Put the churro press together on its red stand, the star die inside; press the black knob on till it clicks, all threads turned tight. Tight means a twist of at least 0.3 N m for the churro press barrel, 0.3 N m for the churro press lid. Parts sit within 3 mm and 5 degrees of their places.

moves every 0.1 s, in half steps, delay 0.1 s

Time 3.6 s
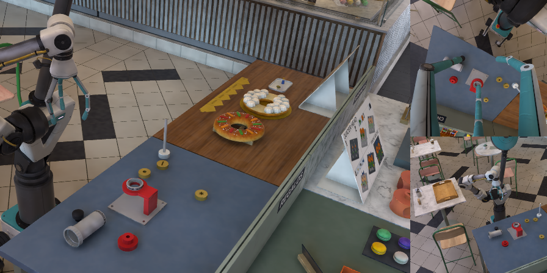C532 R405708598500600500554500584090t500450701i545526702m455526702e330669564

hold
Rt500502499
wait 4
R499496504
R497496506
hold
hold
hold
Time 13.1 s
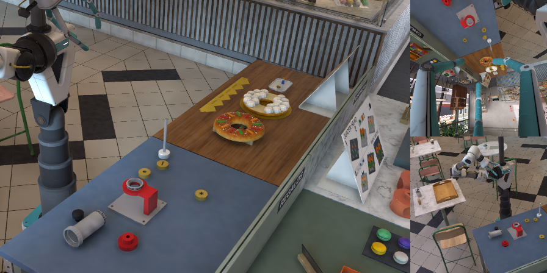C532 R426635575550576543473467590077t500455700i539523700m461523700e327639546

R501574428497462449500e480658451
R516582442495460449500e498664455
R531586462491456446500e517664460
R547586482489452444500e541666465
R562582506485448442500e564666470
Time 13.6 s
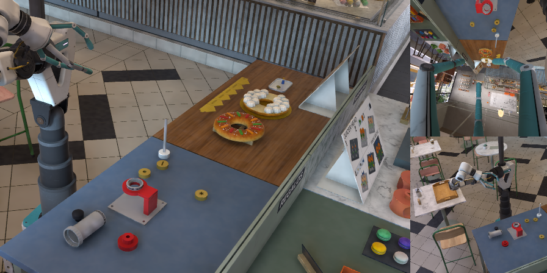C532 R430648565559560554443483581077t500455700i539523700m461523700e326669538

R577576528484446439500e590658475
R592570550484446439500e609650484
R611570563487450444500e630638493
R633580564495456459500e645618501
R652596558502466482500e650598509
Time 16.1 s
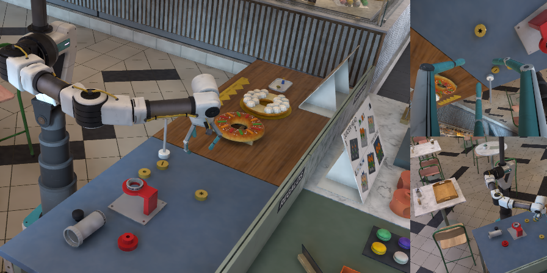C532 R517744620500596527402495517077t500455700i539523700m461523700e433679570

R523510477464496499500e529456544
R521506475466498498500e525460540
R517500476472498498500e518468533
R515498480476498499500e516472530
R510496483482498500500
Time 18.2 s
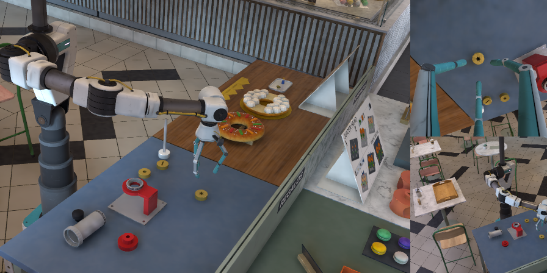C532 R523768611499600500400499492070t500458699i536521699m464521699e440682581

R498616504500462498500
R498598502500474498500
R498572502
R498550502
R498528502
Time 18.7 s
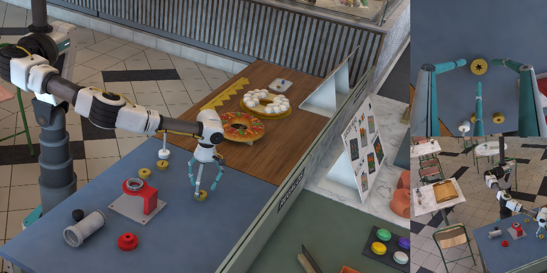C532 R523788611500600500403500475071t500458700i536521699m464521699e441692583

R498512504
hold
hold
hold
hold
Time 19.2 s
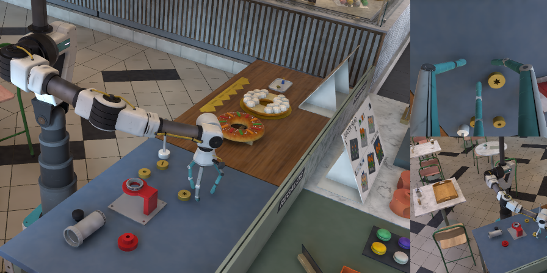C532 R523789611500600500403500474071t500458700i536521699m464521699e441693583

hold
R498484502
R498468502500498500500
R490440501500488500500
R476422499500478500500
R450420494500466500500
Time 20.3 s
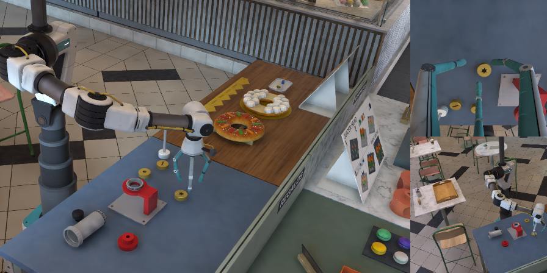C532 R510781609500600500415500447071t500458700i536521699m464521699e432686569

R490556503
R496542501
R498524504
hold
hold
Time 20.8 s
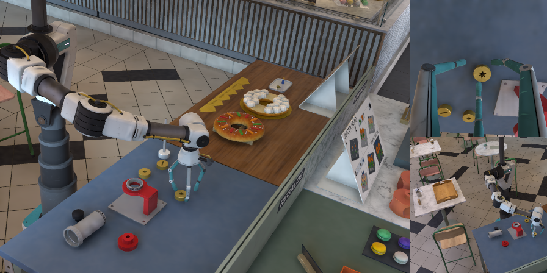C532 R508789609500600500418500442071t500458700i536521699m464521699e432691570

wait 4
R496498501
R490498499
R482500498
R476500497
R476500499
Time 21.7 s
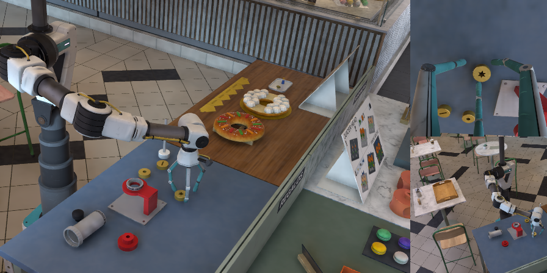C532 R507790609500600500418500442071t500458700i536521699m464521699e431691568

R480498497
hold
hold
R496498501
hold
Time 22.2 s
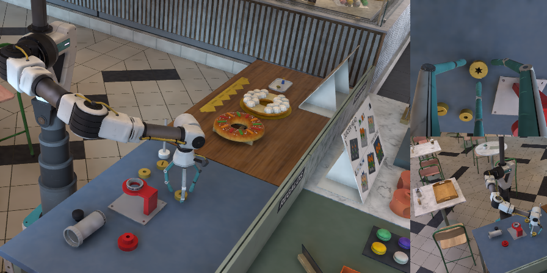C532 R504790608500600500418500442071t500458700i536521699m464521699e430691567

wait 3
R499500504t500505500i496497501m504497501
R498502504
Rt500505500i496497500m504497500
R498502504t500505500i495497500m505497500
Rt500505500i495497500m505497500
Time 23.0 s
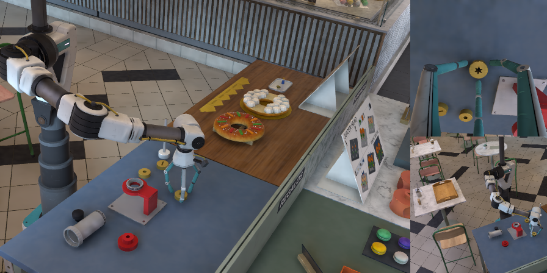C532 R504790609500600500418500442059t500464700i531518700m469518700e430691567

Rt500506500i495498500m505498500
Rt500506500i495497500m505497500
Rt500506500i495497500m505497500
Rt500506500i495497500m505497500
Rt500502499i499499499m501499499
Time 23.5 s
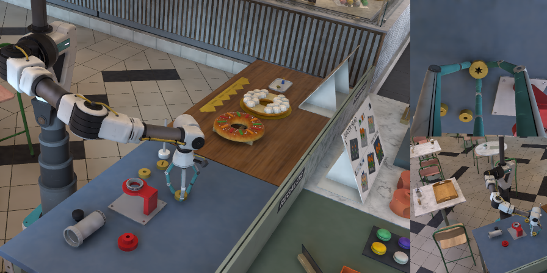C532 R504790609500600500418500442044t500472700i525515700m476514700e430691567

Rt500507498i491495497m509495497
Rt500514496i483490494m517490494
R498482502t500518495i477487493m522487493
R498462502500498500500i478487493e497476494
R494428499500490500500
R488398498500480500500
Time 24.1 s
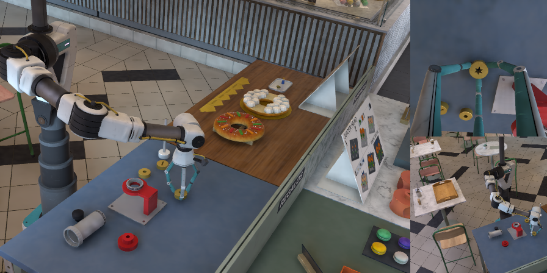C532 R504787609500600500419500441041t500473699i523514699m477513699e429688566

R478376495500468500500
R469368492500458500500
R446376483500454500500
R422392476500450500500
R400420465500450500500
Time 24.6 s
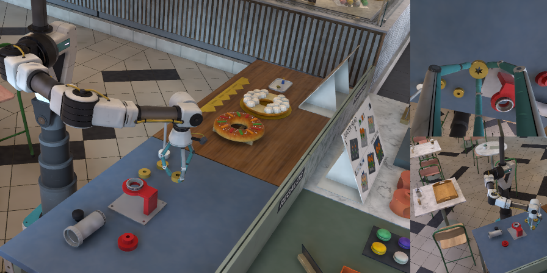C532 R495762605500600500439501421041t500473699i523514699m477513699e422676558

R384444459500450500500
R373470455500450502500
R371486455500452502500e392494430
R376502458500458502500e395500438
R390512464500466502500e406506449
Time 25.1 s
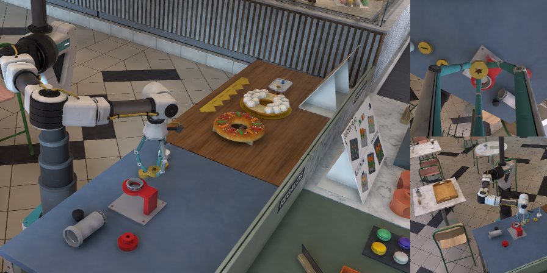C532 R474758597501600500465501406041t500473699i523514699m477513699e403673544

R417520473e428508464
R445524485500488502500i479486493m522488493
R471520492
hold
hold
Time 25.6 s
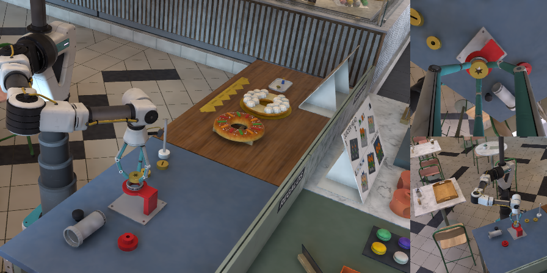C532 R462762593500600500474500403041t500473699i524514699m477514699e394674540

hold
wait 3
R499500504
R498502504
R498510504
R498514504
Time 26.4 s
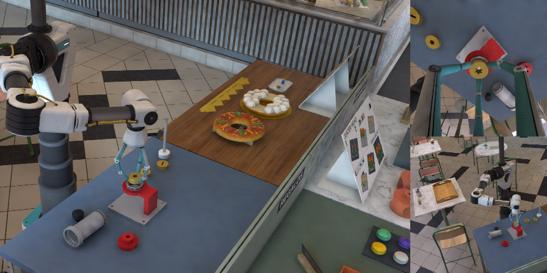C532 R462763593500600500474500403041t500473699i524514699m477514699e394675540

R498518502
R500520502
R500516502
R499512504
hold
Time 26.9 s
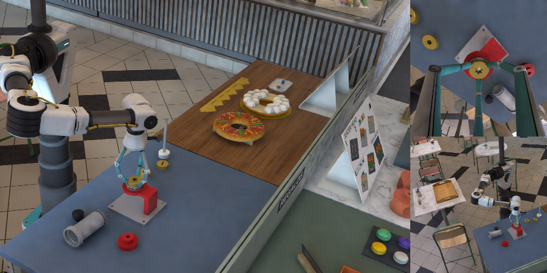C532 R462767593500600500474500403041t500473699i524514699m477514699e394676540

hold
hold
R498502502500500500500
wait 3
R498500504t500508498i489493497m511494497
R498496504t500501500i500500501m500500501
R498494504t500499500i501500500m499500500
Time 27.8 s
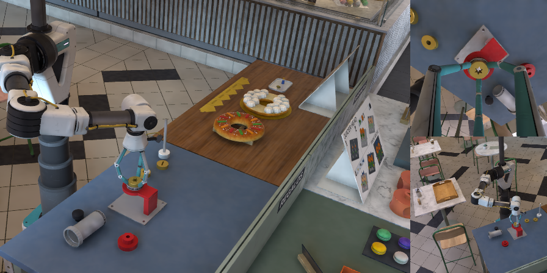C532 R462767593500600500474500403043t500472699i524514699m476514699e394676540

R500492502t500499500i501501500m499501500
R500478502t500498499i501501499m499501499
R496458499t500498500i502501500m498501500
R487430490500506500500t500491500i507504500m493504500
R473414474500510500500t500486501i511506500m488506500
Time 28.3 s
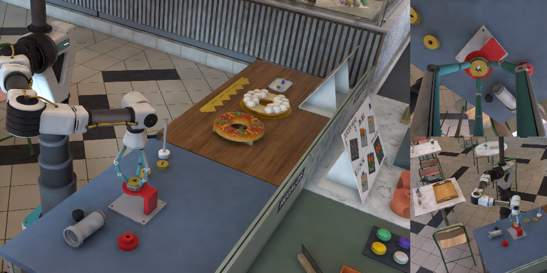C532 R462762593500600500473500404052t500468699i528517699m473516699e393675539

R446424447500516500500t500486500i512507500m487507500
R423454423500520500500e388490465
R411498408500522500500e367506465
R408536403500524500500t500499500
R415568410500524502500i501500500
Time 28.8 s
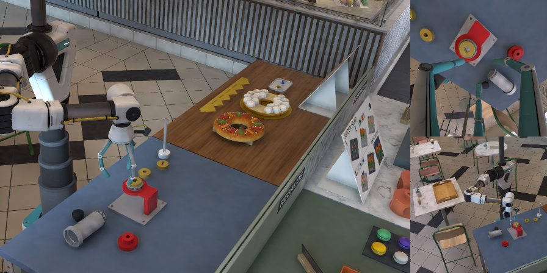C532 R449755579501600501462501408079t500454699i540523699m460523699e373673534

R422590419500524502500
R436608435498520502500
R450618451498516500500
R470614470498510500500
R484600486
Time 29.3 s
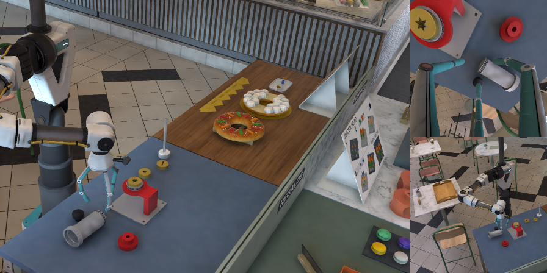C532 R437775566500600500450500413080t500454699i540523699m460523699e358680532

R493576495
R496552499
R498530502
hold
hold
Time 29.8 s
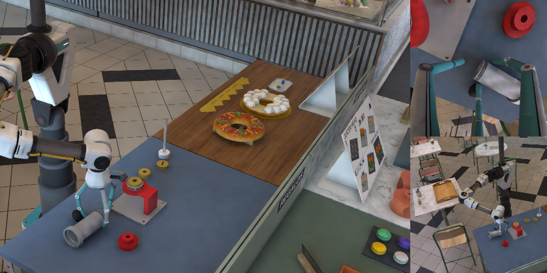C532 R436786565500600500449500414080t500454699i540523699m460523699e359683532

hold
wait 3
Ri489494501m511494501
Ri491495502m509495502
Ri491495501m509495501
Ri490494500m510494500
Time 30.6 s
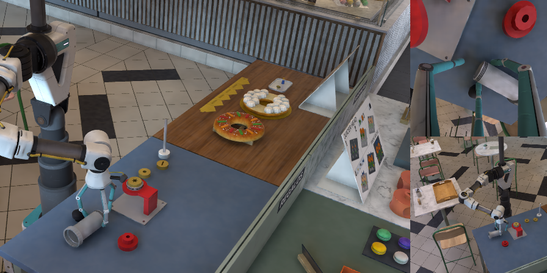C532 R436787565500600500449500414069t500454699i533519701m467519701e359683532

Ri489494500m511494500
hold
Ri490497499m510497499
Rm510498499
Ri490498499
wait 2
R499488504
R500474502e490488499
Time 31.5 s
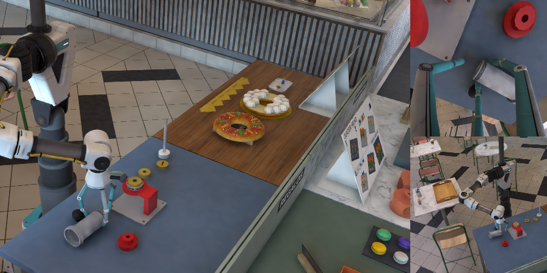C532 R436786565500600500449500414066t500454699i532516703m468516702e359683532

R500450502
R498426502
R496410499
R491404491
R481412473
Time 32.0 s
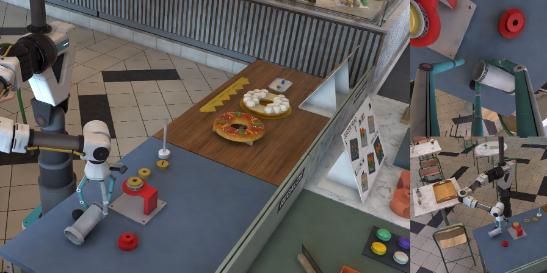C532 R436774565500600500449500414066t500454699i532516703m468516703e356680532

R472426454
R460444436
R455458426
R450472421
R450484421
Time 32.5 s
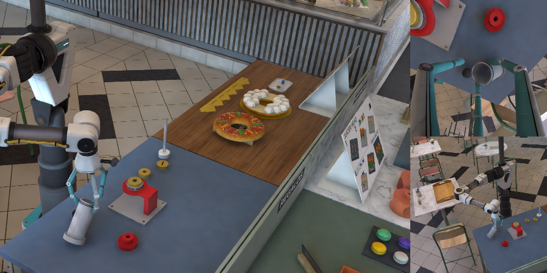C532 R428763551500600500449500414066t500454699i532516703m468516703e343679533

R453494427
R460502436
R468504451
R478502467
R486500482
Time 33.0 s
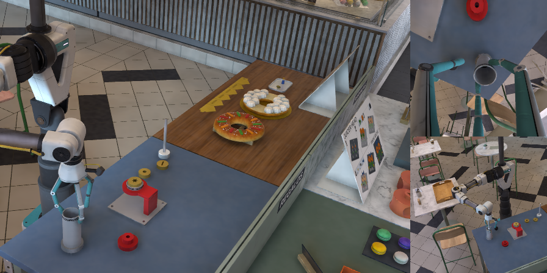C532 R422764541500600501449501414066t500454699i532516703m468516703e333680535

hold
hold
R498498500
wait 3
Ri495499499m505499499
R500496502i500500501m500500501
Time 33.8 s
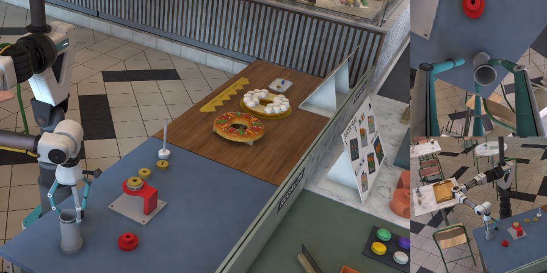C532 R421764539500600500449500414066t500454699i532515703m468515703e332680535

Rt500499500i501501500m499501500
Rt500498500i501502500m499502500
Rt500497500i502502499m498502499
R498496502t500496500i502502500m498502500
R493498493t500495500i505505498m495505498
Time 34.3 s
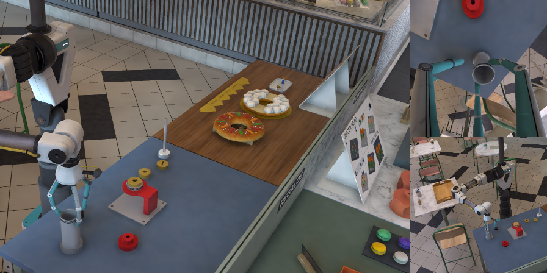C532 R421764539500600500449500414071t500451699i535516702m465516702e333680535

R486500484500494500500t500498500i506506498m494506498
R486502484500462500500t500501500i504505498m496505498
R489500489500426500500t500503501i501502499m499502499
R496498498500394500500t500504500
R500498502500380500500t500504500i499500499m501500499
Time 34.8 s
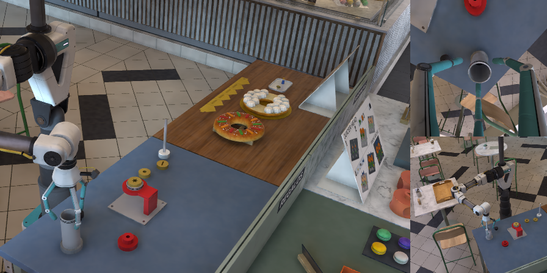C532 R419764537500600500469500405081t500450700i540522700m460522700e331680536

R499498504500374500500t500504500
R499498504500378500500t500503500
R500496502500408500500t500502500
hold
hold
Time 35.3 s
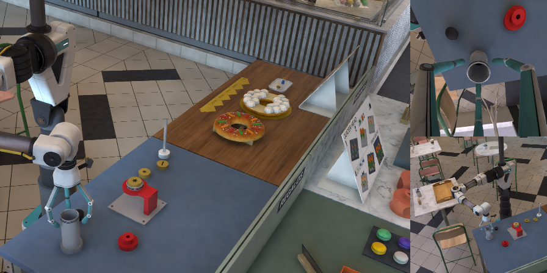C532 R419764537500600500542500409077t500455700i539522699m461522699e331680536

hold
R498498504
hold
hold
Rt500505500i496498500m504498500
R500500502
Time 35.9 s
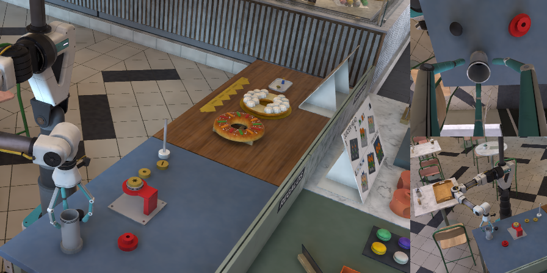C532 R419764537500600500547500412075t500456700i538522699m462522699e331680536

Rt500505500i496498500m504498500
R500502502t500505500i496498500m504498500
Rt500505500i496498500m504498500
Rt500505500i496498500m504498500
R498498504t500505500i496497500m504498500
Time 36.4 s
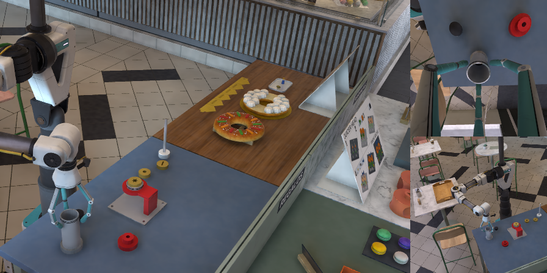C532 R419765537500600500547501412060t500465700i532518699m468518699e331681536

Rt500505500i496497500m504498500
Rt500505500i496497500m504497500
Rt500500499i496498500m500499500
Rt500507498i491495498m509495498
R500494502t500521494i475486492m525485492
R499480504t500533490i461478484m540477484
R505460509500496500500t500535488i457476481m543475482
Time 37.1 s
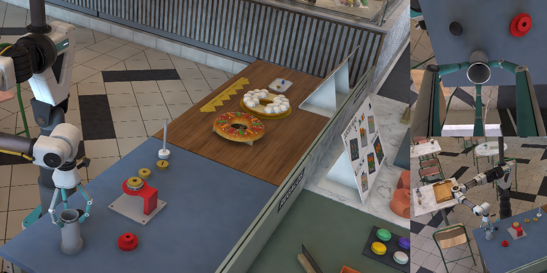C532 R419764537500600500547501412049t500472698i527516699m472517699e331681536

R515432524500486498500t500533489i458475481
R529412542500474500500t500532489m543474481
R539406557498462500500i458474481
R544414564498454500500
R548426569500450500500
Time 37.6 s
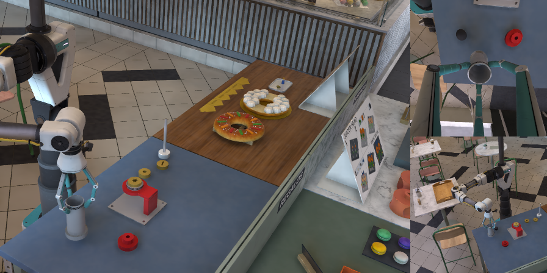C532 R424751543500600500562500421049t500472698i527516699m472517699e336679535

R547436571500448500500
R549440573500448500500
R551442575500448500500
R553444575500446500500e573480493
R553446575500446500500e575478498
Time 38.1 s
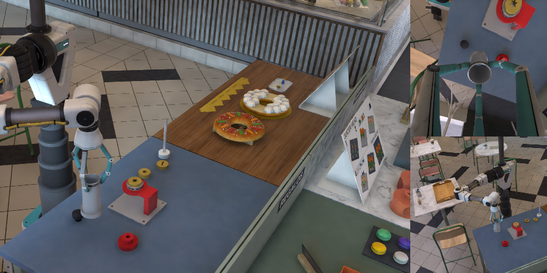C532 R434740557500600500585500447049t500472698i527516699m472517699e350676533

R553446575500446500500e574476502
R553448575500448500500t500531490i457475481m543475481e578474504
R553450575500448500500
R552450577500448500500
R554456578500448500500
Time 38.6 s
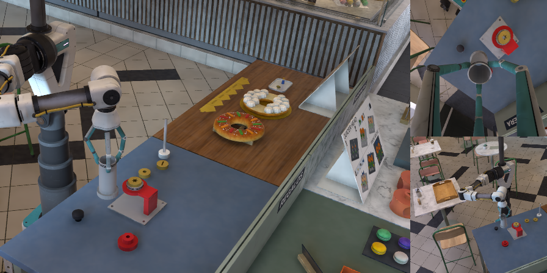C532 R446730572500600500599500484049t500472698i527516699m472517699e366671533

R554462580500446500500
R556476582500446500500
R558492584500448498500
R558514584500454498500
R556530582500462498500
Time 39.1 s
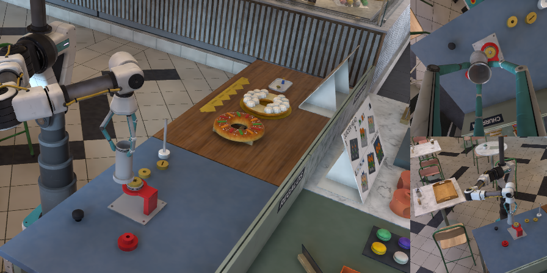C532 R456727585500600500599500515049t500472698i527516699m472517699e384668537

R542540562500474500500
R527540542i456476480e535512513
R511530522e512508504
hold
hold
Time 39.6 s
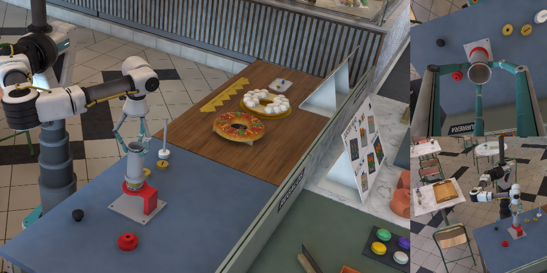C532 R462735593500600500597500526049t500472698i527516699m472517699e393670540

hold
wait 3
R498498502m544475481
R498502502
R498512502
R498518504
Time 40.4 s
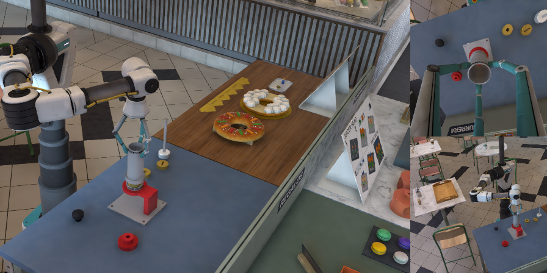C532 R462735593500600500597500526049t500472698i527516699m472517699e392670540

R499524504
R499524504
R499520504
R498514504500506500500t500530491m545476481
R498508504500544500500
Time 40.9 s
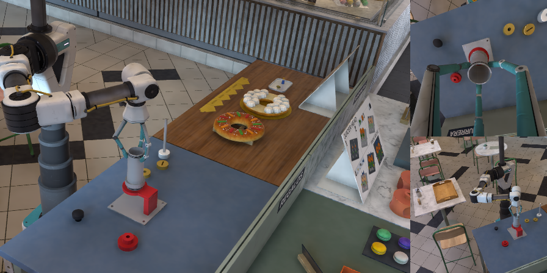C532 R462740593500600500597500526049t500472698i527516699m472517699e392673539

R496502503500590500500
R499500506500626500500e494498497
R499500506500646500500
R499500506500652500500
R501500506500654500500
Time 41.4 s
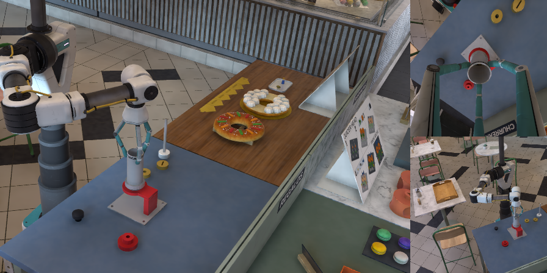C532 R462741594500600500593500463049t500472698i527515699m473518699e392672539

R501500506500654500500e498494500
R501500504500656500500
R501500504500656500500i455478481m543475481
R502500502500656500500
R502500502500656500500e496496498
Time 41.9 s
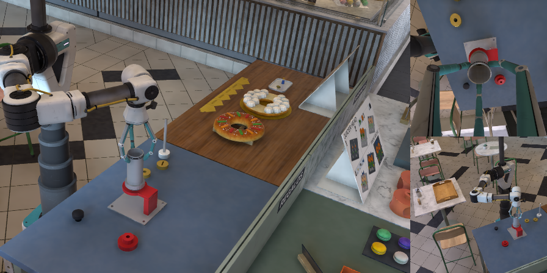C532 R462741594500600500516500401049t500472698i527516699m473518699e393671540

R502500500500656500500
R500498500500656500500
R500498500500656500500
R500498500500654500500e490494497
R498498500500654500500
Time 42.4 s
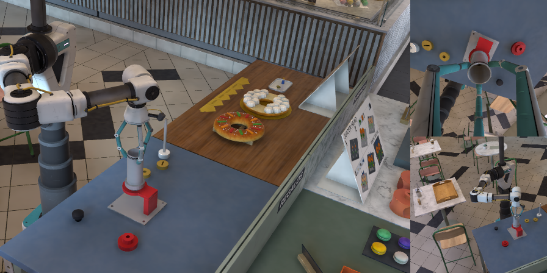C532 R463741594500600500424500436049t500472698i527516699m472517699e393670540

R498498500500656500500
R498498500500656500500
R496498499500656500500e490496497
R496498499500656500500
R496498501500656500500
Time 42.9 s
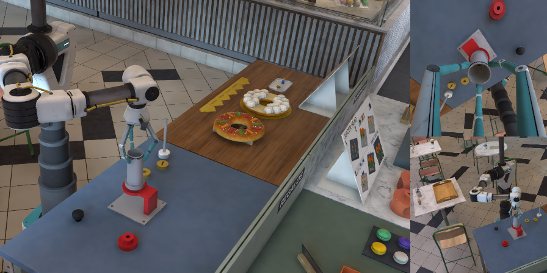C532 R463741593500600500405500532049t500472698i527516699m472517699e392669540

R496498501500656500500
R496498501500654500500
R496498503500654500500
R496498503500654500500e492488499
R496498503500656500500
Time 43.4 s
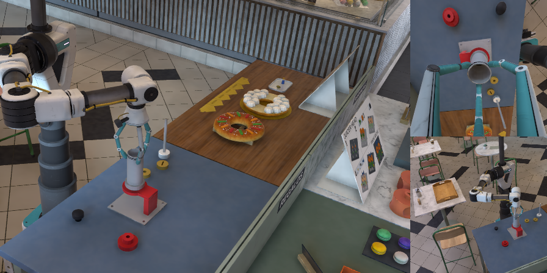C532 R462742593500600500479500598049t500472698i527516699m472517699e391669539

R495498505500656500500
R495498505500648500500
R497498506500610500500
R498498504
hold
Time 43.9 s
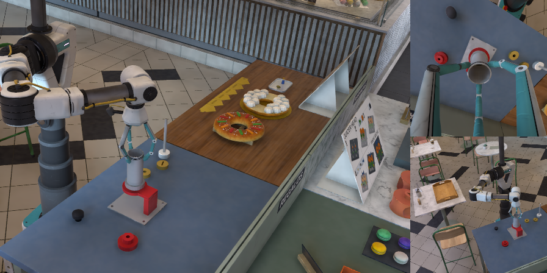C532 R462742593500600500565500576049t500472698i527516699m472517699e391667540

R498498504500510500500
hold
hold
hold
R501498504t500522494i465482487m535481487
